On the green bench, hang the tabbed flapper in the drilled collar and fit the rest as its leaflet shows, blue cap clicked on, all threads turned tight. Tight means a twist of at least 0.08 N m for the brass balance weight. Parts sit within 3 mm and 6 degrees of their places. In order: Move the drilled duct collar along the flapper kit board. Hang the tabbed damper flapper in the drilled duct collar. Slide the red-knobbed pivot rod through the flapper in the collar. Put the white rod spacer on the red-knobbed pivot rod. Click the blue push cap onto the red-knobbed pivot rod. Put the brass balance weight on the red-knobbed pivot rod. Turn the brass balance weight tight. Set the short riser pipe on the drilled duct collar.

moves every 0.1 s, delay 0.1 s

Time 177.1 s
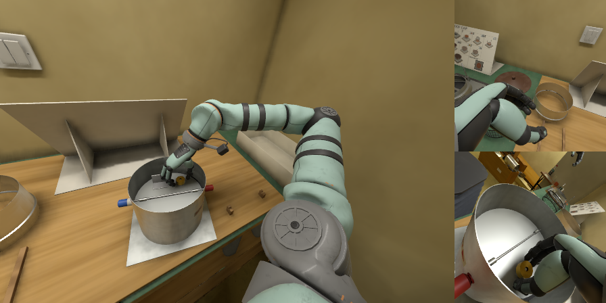C536 R480587328506600504417507445033t513516605i518562605m503561605e568534341 L393546238538566565592480467031t513483604i518439605m504439605e414530131 E447530

R501499499500480500500
R501499500501469500500e482507509
R501499500501460500500t500504500i500498500m500497500
R501498499500456500500t500507500i500495500m500495500
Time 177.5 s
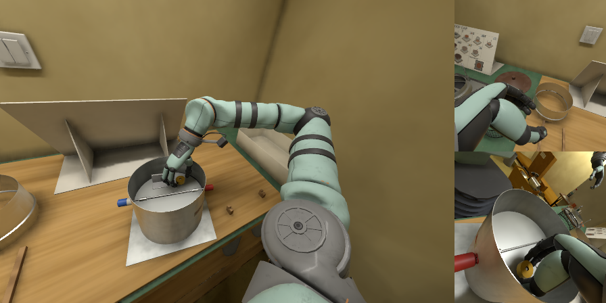C536 R481586328504600506448507415032t513517605i518561605m503561605e561537344 L394545238538566565592480467031t513483604i518439605m504439605e414530131 E447530

R501498499500457500500m500495500
R501499499500463500500t500506500i500495500m500494500
R501499499500471499500t500505500i500495500m500494500
R501499499501482499500t500499500i500499500m500494500
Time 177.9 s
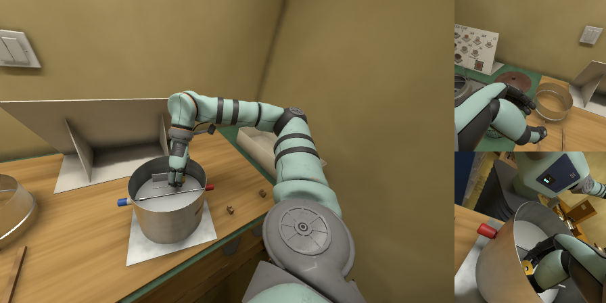C536 R481586328500600506501506400020t513523605i518557606m503554606e550540348 L394545238538566565592480467031t513483604i518439605m504439605e414530131 E447530

R501499499501492500500t500504499i500497499m500499499
Rt501513496i500493498m501498498
R501499500500503500500t501521493i500488496m501496497
R501498500500512500500
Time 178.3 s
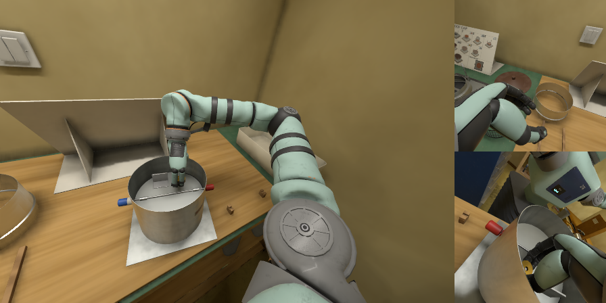C536 R481586328499600507506507400018t513524604i518556605m504553605e549540348 L394545238538566565592480467031t513483604i518439605m504439605e414530131 E447530

R501498499500522500500i499487496m500494498
R501498499500532500500t502519493
R501499499500540500500t504520493i499487496
R501499499500543500500t504521493i499486496
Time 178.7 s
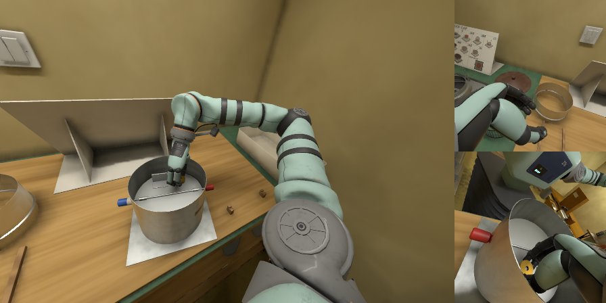C536 R481586328502600507470507405017t511525604i518555605m503553605e555539346 L394545238538566565592480467031t513483604i518439605m504439605e414530131 E447530

R501498499500544501500t503517494i499489496m500495498
R501498499500538501500t501507498i499496499m500498499
R501498499500529501500t500499500i500501500m500501500
R500498499500517501500i500502500m500501500
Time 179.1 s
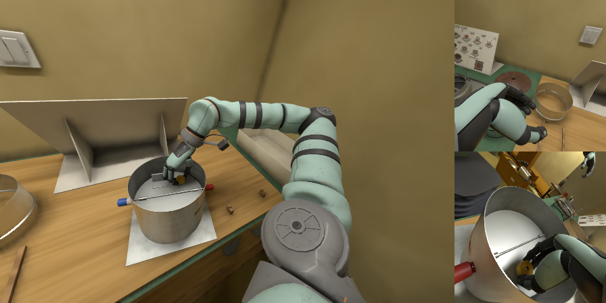C536 R481586328506600505422507438018t510524604i518555605m503553605e566535342 L394545238538566565592480467031t513483604i518439605m504439605e414530131 E447530

Rt502499500i500502500m500502500
R501499499500500500500t502499500i500503500m500502500
R501499499t501495500i500505500m500506500
Rt502494500m500506500
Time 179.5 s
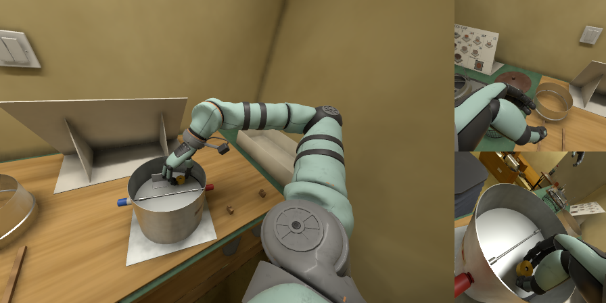C536 R481586328506600504416507446025t511521604i518559605m503557605e569533340 L394545238538566565592480467031t513483604i518439605m504439605e414530131 E447530

hold
R501498499500499500500t501498500m501503500
R501498499500489500500
R501499499499476500500
